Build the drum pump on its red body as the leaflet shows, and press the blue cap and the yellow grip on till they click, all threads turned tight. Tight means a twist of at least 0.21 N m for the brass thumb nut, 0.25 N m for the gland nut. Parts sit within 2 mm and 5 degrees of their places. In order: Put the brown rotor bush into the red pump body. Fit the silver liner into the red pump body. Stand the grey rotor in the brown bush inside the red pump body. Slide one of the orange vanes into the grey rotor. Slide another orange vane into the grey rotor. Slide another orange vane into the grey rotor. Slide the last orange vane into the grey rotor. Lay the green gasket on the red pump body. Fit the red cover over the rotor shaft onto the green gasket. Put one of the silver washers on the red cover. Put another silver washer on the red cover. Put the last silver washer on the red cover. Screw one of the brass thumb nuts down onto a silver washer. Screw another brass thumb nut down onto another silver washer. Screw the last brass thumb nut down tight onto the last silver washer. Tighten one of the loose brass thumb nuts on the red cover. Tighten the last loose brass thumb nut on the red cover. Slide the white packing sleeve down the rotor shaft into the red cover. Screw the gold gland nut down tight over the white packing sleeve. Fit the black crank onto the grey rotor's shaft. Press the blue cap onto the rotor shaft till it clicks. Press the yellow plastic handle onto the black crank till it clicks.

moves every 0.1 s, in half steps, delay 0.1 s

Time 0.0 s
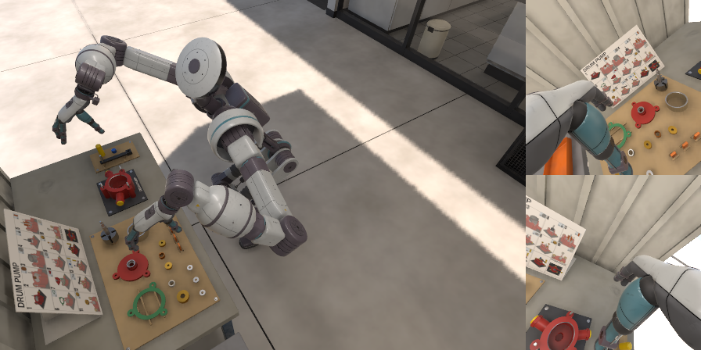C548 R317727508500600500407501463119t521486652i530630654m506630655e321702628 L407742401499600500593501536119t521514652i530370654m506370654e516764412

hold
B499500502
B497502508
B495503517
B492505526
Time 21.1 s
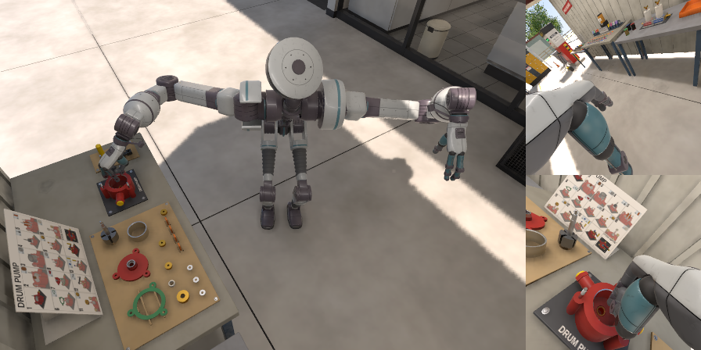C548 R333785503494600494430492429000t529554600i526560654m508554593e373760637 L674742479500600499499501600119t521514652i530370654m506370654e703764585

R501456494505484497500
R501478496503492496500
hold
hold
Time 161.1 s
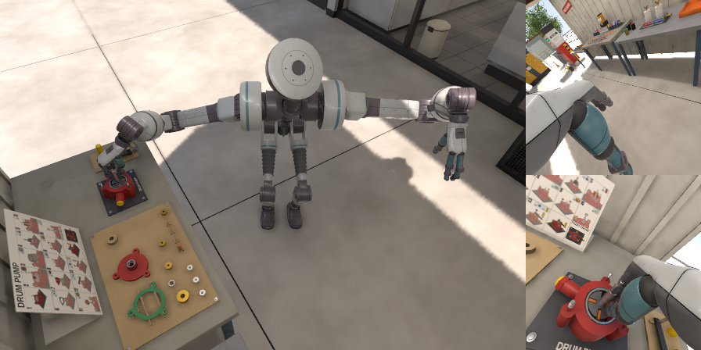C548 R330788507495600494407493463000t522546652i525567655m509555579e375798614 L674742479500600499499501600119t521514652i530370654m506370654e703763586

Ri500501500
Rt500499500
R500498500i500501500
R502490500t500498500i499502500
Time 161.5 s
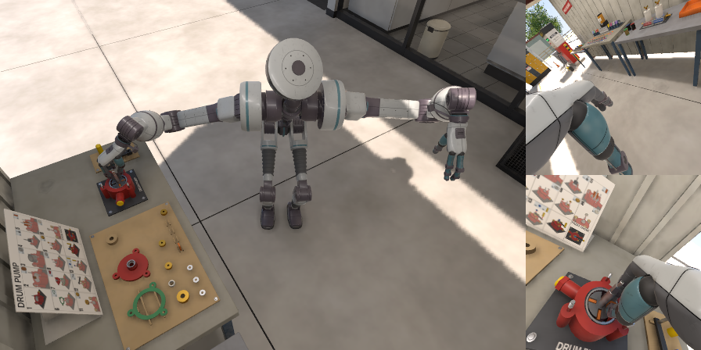C548 R330788507495600494407493463000t521545653i525569655m509555579e375798614 L674742479500600499499501600119t521514652i530370654m506370654e703763586

R502480500t500496499i499504499
R500476500t500496500
R500480500i499504500m500500502
R500490500t500499501i499503501m500499509
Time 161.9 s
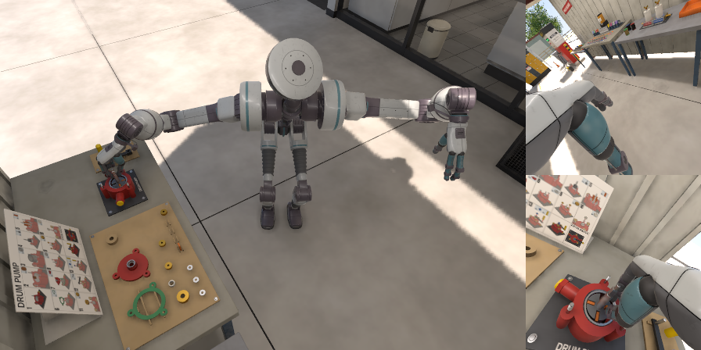C548 R330784507495600494407493463002t521542652i524572654m509555579e374797613 L674742479500600499499501600119t521514652i530370654m506370654e703763586

Rm500499506
Ri500501500m500497507
Ri500501500m500498505
R500496500t500499500
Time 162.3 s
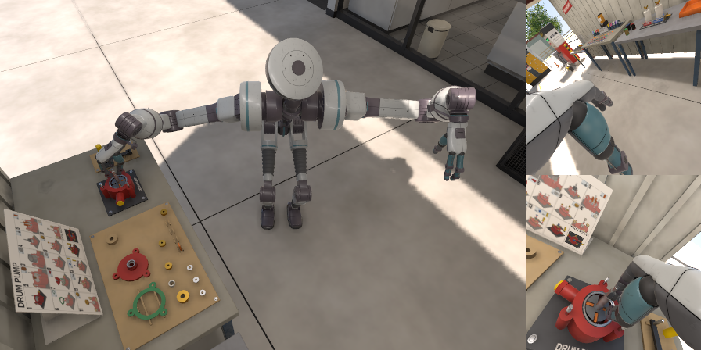C548 R330783507495600494407493463004t521540653i524575655m509554586e373796613 L674742479500600499499501600119t521514652i530370654m506370654e703763586

R502478498
R505456497m500501502
R508428491502498500500e474460473
R512408488e466442458
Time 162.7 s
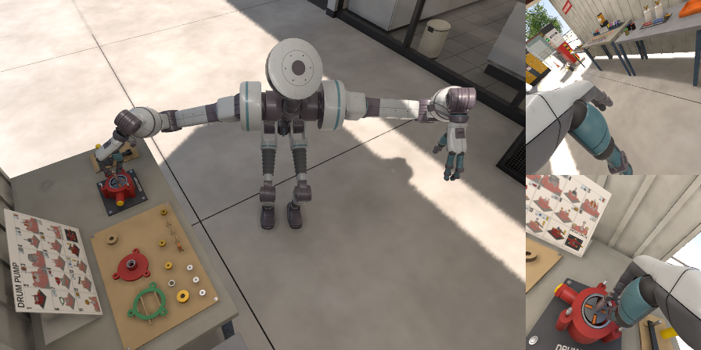C548 R330778507495600494407493463004t521540653i524576655m509552590e372794610 L674742479500600499499501600119t521514652i530370654m506370654e703763586

R527406474m499501502e466438450
R543420459500498500500e470440450
R558456443502498502500
R570492432502498502500m500501500
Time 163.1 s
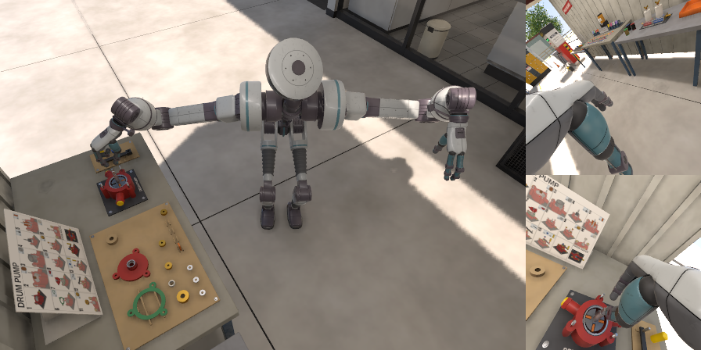C548 R336759501495600494408493462005t521539653i524576655m508554593e365781601 L674742479500600499499501600119t521514652i530370654m506370654e703763586

R573516427
R571528429500498500500
R571534429
R573534429
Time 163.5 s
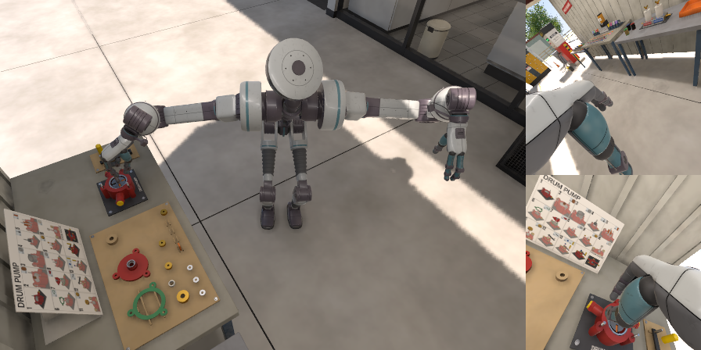C548 R351760486493600495408492460005t521539653i524576655m508554593e361772592 L674742479500600499499501600119t521514652i530370654m506370654e703763586

R573532429500498500500
R573532429500496500500
R573534429
R573534429
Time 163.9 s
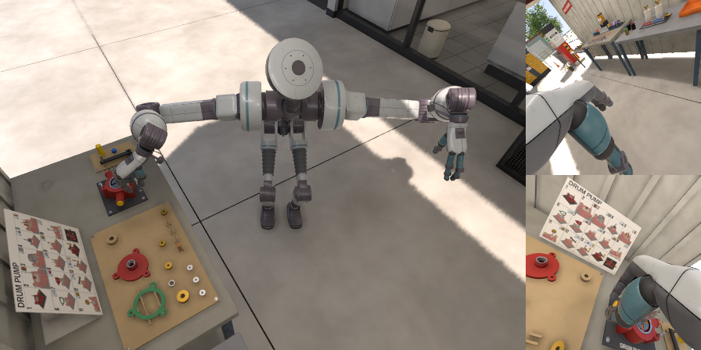C548 R367768470493600496409492459005t521539653i524576655m508554593e359761583 L674742479500600499499501600119t521514652i530370654m506370654e703763586

R573532429498498500500
R573532429
R573532429
R573532429500496498500e515432419
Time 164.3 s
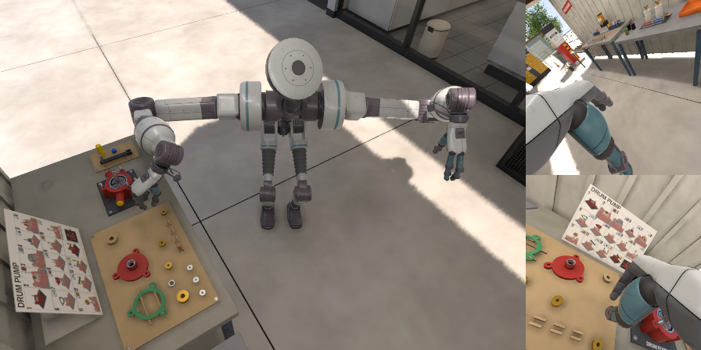C548 R383775454493600495409491458005t521539653i524576655m508554593e359744568 L674742479500600499499501600119t521514652i530370654m506370654e703763586

R573532429
R573532429498498500500
R568528432498498500500
R563528437
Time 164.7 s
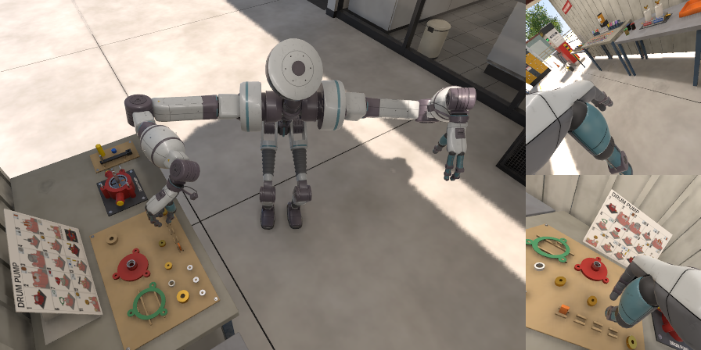C548 R399782439493600496410492457005t521539653i524576655m508554593e364729549 L674742479500600499499501600119t521514652i530370654m506370654e703763586

R549522451
R532514469
R514506486
R505502497
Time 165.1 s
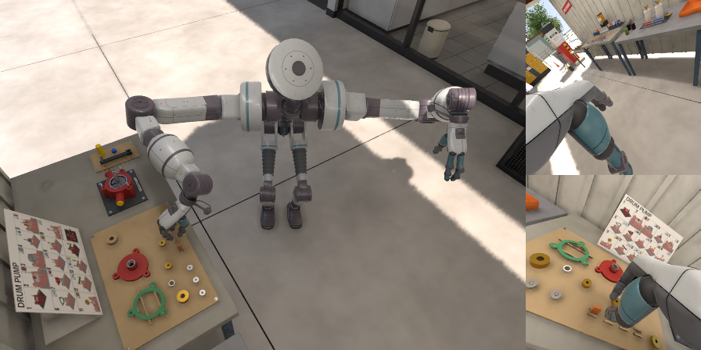C548 R410787428493600496410492456005t521539653i524576655m508554593e370721534 L674742479500600499499501600119t521514652i530370654m506370654e703763586

hold
hold
R504512490500502500500
R507526485500506502500e510504473
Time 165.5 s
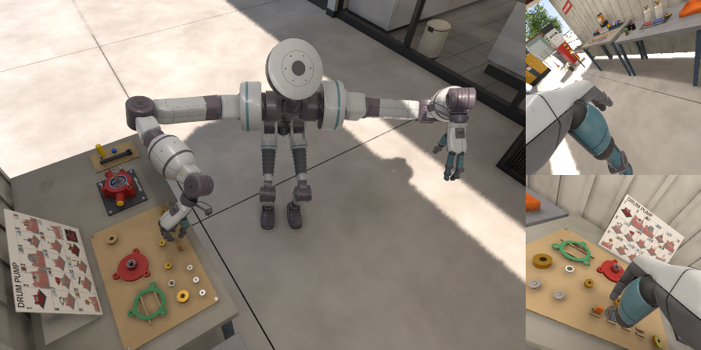C548 R410788427493600495410492456005t521539653i524576655m508554593e371721534 L674742479500600499499501600119t521514652i530370654m506370654e703763586

R506536487
R504538490500502500500
R501532496
R500526500
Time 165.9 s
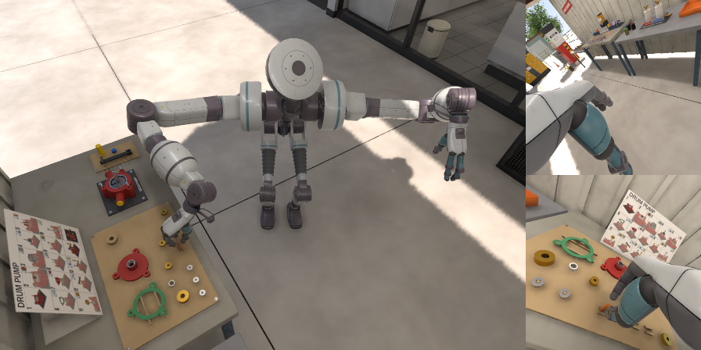C548 R411795424492600496409491459005t521539653i524576655m508554593e372722529 L674742479500600499499501600119t521514652i530370654m506370654e703763586

R500514502
hold
hold
hold
R500500500
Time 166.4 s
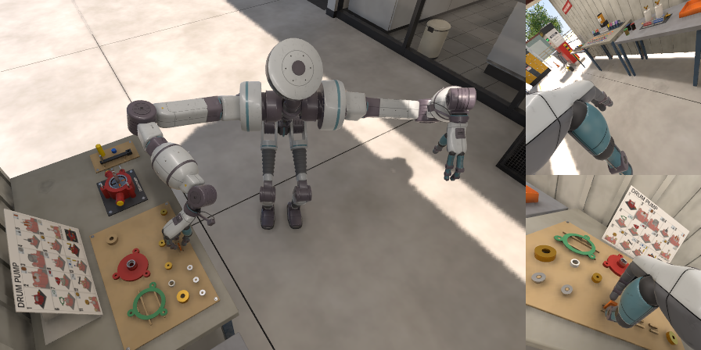C548 R411798425492600495409491459005t521539653i524576655m508554593e372722528 L674742479500600499499501600119t521514652i530370654m506370654e703763586

Rt500503500i500496500
Rt500504500i500495500
Rt500504500i501494500
Rt500504500i501494500
Rt500504500i501494500
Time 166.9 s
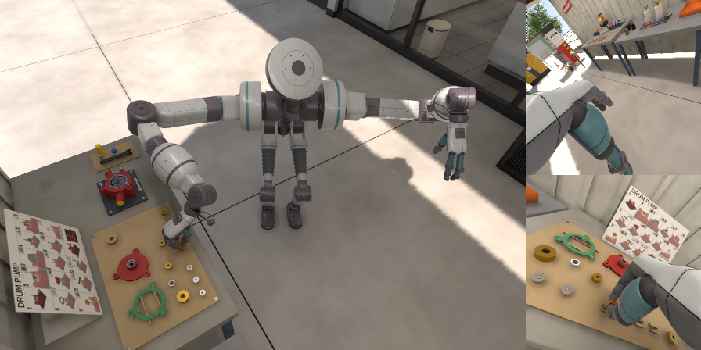C548 R411798425492600495409491459000t521543653i524571655m508554593e372722528 L674742479500600499499501600119t521514652i530370654m506370654e703763586

Rt500504500i501495500
Rt500501500i500497499
Rt501505498i501493497m500500499
Rt501510496i502488495m500499496
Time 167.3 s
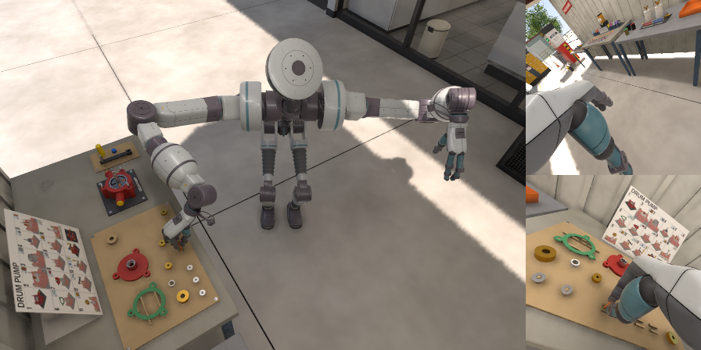C548 R411798425492600495409491459000t521544654i525567656m508554593e372722528 L674742479500600499499501600119t521514652i530370654m506370654e703763586

Rt502516494i502488495
R500494500i502491496m500500496
R500478500t502516495i502492496m500500496
R497460504500498500500i502492496m500500496
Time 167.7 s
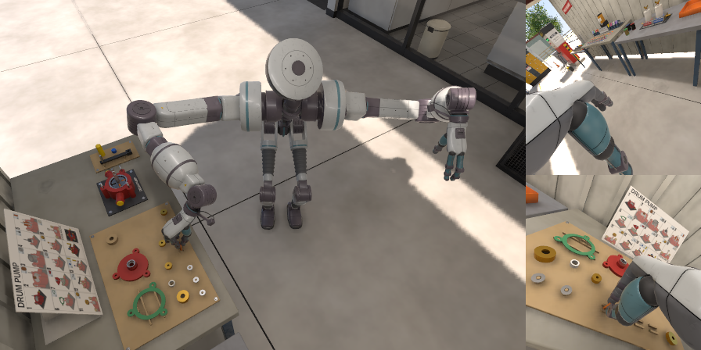C548 R411797424492600495409491459000t521543653i526563655m508554588e372722528 L674742479500600499499501600119t521514652i530370654m506370654e703763586

R488448512500494500500i501492496m500500496
R471450528500486500500
R450462544500474498500i501492496m500500496
R434472558500466498500
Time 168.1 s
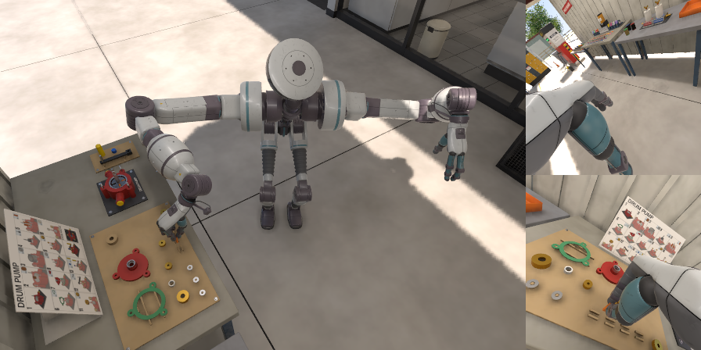C548 R407787428493600495413491452000t521543653i526563655m508554584e369722536 L674743479500600499499501600119t521514652i530370654m506370654e703763586

R427478563500464500500i501492496m500500496
R429478563500464500500
R431478562500464498500t503516495i501492496m500501498
R431478562500464498500
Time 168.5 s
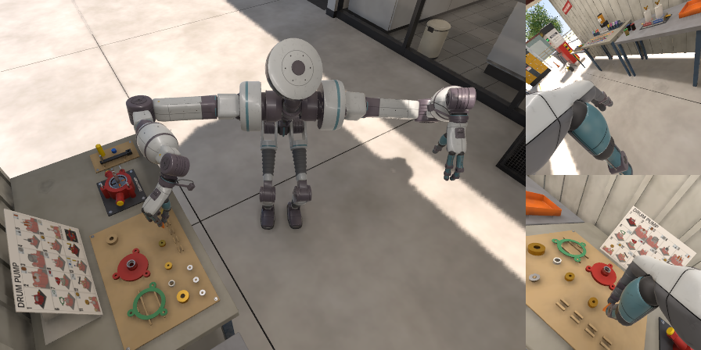C548 R392781442495600493429492430000t521543653i525563655m508554579e359740563 L674742479500600499499501600119t521514652i530370654m506370654e703763586

R431480562500464500500e500604597
R429480561500464500500e508594584
R429478561500462498500e512580575
R431480562500462498500
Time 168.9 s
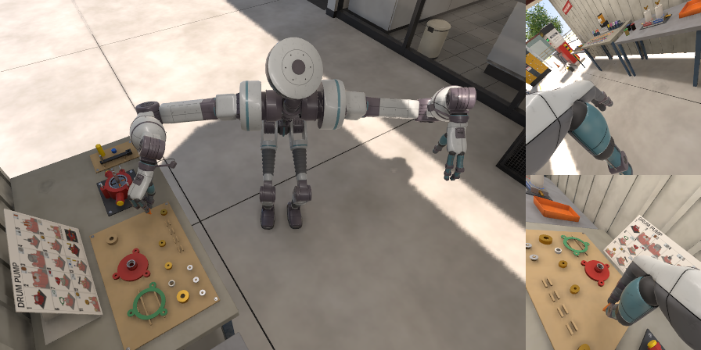C548 R377777456498600492451492413000t521543653i525563655m508555579e359762584 L674742479500600499499501600119t521514652i530370654m506370654e703763586

R431476562500464500500
R429476561500464500500
R429478561502464498500
R431478562502464498500
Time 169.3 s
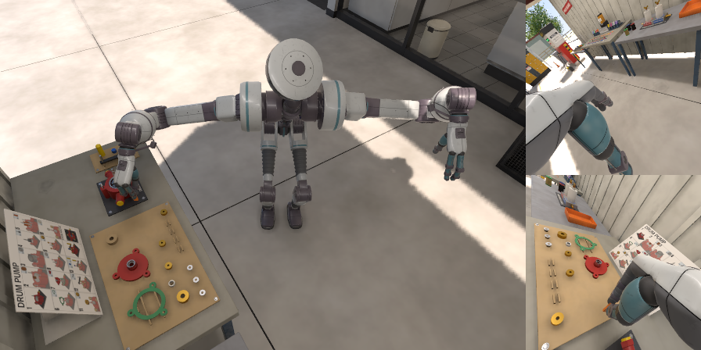C548 R362772469501600491477492403000t520543653i525563654m508555579e363777596 L674742479500600499499501600119t521514652i530370654m506370654e703763586

R431478562500464500500t505516495i501493496m500501500
R429478561500464500500
R429476561502464500500t506517495
R429478561504466501500
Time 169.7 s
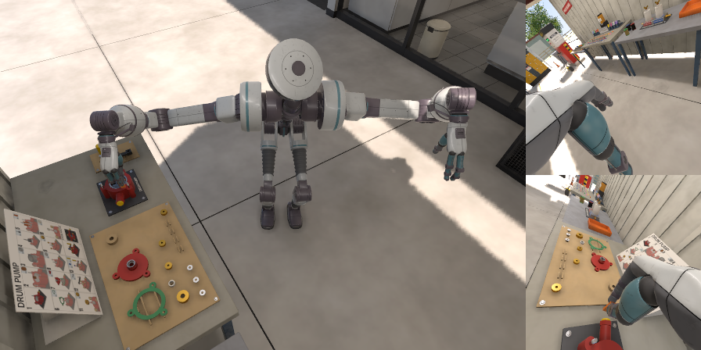C548 R347767483504599491504491401000t520546652i525567655m508556579e365783599 L674742479500600499499501600119t521514652i530370654m506370654e703763586

R427478563502470500500t505512497i502487496e493480493
R432480558502470500500
R445486548504470501500
R463500530504474501500
